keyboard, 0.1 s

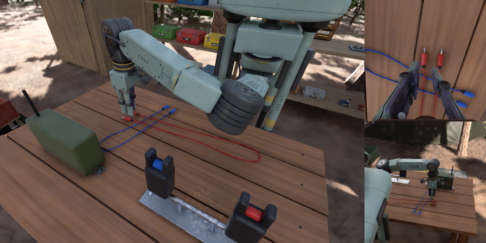R -172 371 525, -3 100 1, 32 0 95, 23. Base. Camera 434, 2 63 77, 100 -4 0

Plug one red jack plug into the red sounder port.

> a1
